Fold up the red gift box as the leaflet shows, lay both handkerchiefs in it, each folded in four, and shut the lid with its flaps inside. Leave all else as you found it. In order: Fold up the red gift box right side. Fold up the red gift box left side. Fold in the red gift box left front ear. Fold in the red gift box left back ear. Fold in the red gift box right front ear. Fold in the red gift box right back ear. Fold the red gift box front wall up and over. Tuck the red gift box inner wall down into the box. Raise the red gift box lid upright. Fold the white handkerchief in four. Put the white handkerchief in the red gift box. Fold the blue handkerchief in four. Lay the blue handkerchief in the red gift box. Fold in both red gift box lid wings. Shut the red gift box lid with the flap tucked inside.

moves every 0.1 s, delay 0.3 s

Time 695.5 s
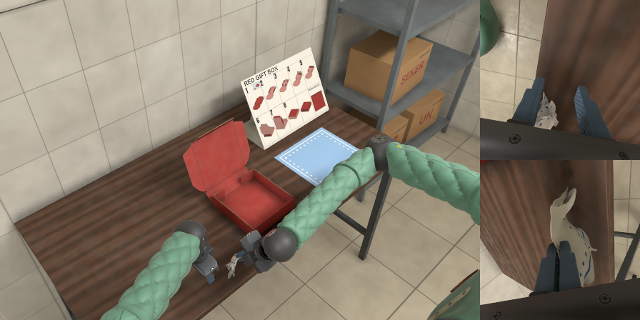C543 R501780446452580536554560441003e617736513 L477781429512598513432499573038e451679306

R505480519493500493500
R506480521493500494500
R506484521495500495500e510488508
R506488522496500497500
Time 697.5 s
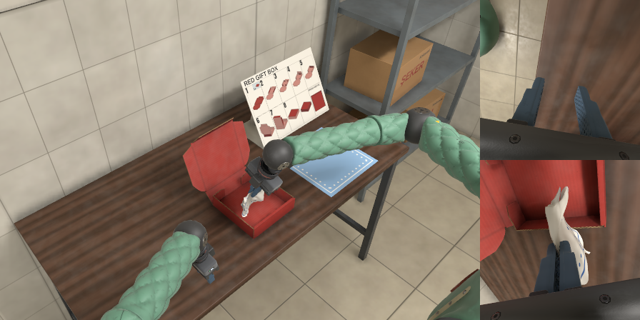C543 R511764496468593517565535433003e647719528 L477781429512598513432499573038e451680305

R497503528
R497503528
R496504527
R496504525
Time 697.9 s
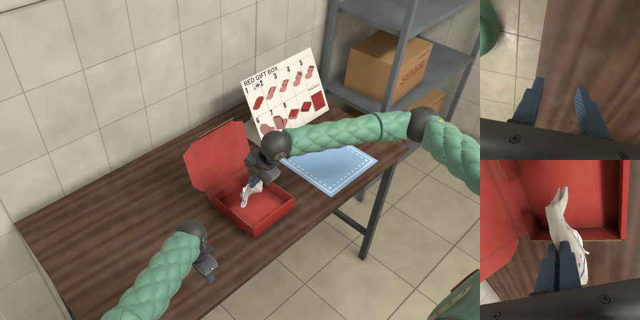C543 R510764507469593517565534433003e650719529 L477781429512598513432499573038e451680305

R496506522
R496506520
R495506517
R496506515e490502498
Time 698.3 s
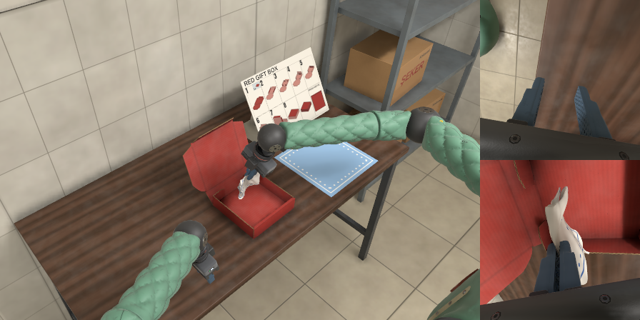C543 R508767518469593517565534433003e650719529 L477781429512598513432499573038e451680305

R496506511
R497506509
R497508506
R498511505501500501500
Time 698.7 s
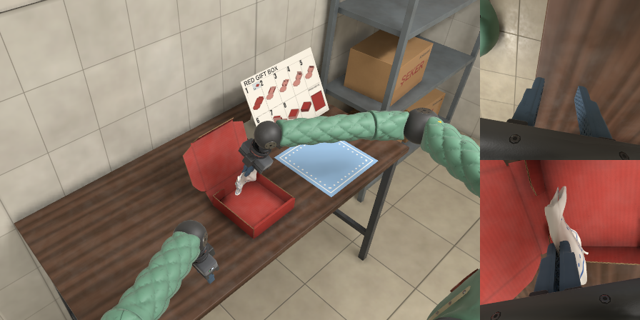C543 R505770525469593517565534433003e649720528 L477781429512598513432499573038e451680305

R498513504
R499513504501500502500
R499513503
R500512502501500501500
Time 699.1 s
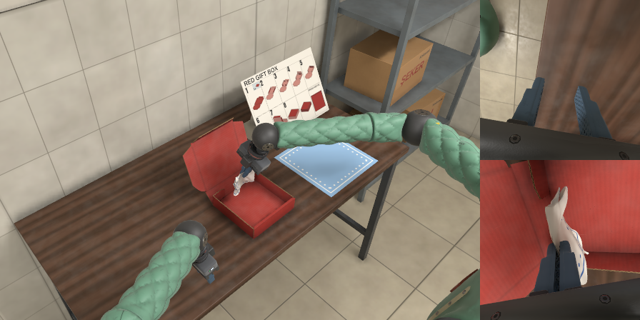C543 R504775528468593518565535433003e648721528 L477781429512598513432499573038e451680305

R500508500
hold
R501498500
hold
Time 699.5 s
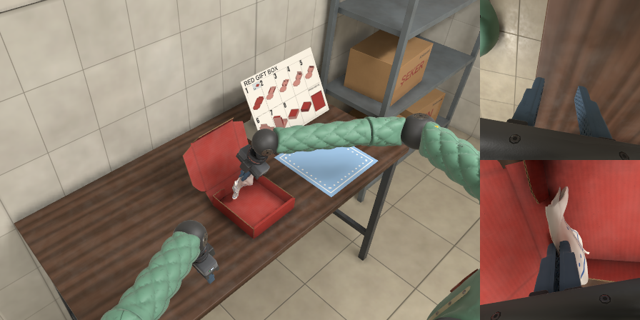C543 R503780529467592519565537433003e648725527 L477781429512598513432499573038e451680305

hold
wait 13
R502500500502500502500
R502502499503500503500
R502504499503500503500
